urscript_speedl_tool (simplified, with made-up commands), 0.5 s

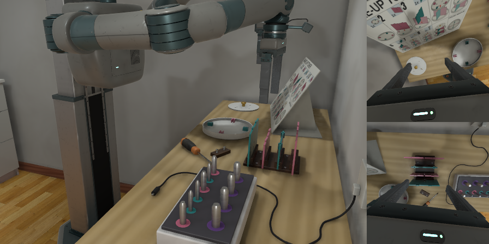R 259 224 908, 0 100 0, -47 0 -88, 126. L 361 187 1417, 0 100 0, -47 0 -88, 113. Base. Camera 456, 0 32 95, 100 1 0

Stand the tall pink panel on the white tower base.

right: speedl(in_tool([0.033, -0.010, 0.020, 0.00, -0.01, 0.51]), a=5)
right: rq_move(199)
left: speedl(in_tool([-0.150, -0.047, -0.024, 0.00, 0.00, 0.00]), a=5)
left: rq_move(159)
set_base([0.000, 0.000, 0.000])
